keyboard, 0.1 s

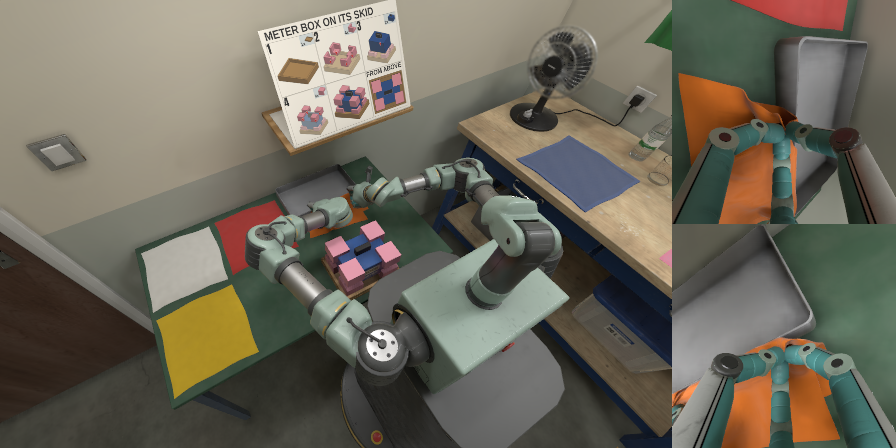R 69 941 823, -33 74 58, 75 58 -32, 0, tips 0 -7 145, 8 4 145, -8 0 144. L -74 942 741, -33 74 58, -75 -58 31, 1, tips 0 10 144, 7 -4 141, -4 -5 145. Base. Camera 993, 0 81 59, 100 0 0

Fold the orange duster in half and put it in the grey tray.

R> z9 thumb 0 -18 5 index 20 12 8 middle -20 11 8 L> z11 thumb 0 17 5 index 16 -9 6 middle -20 -12 8
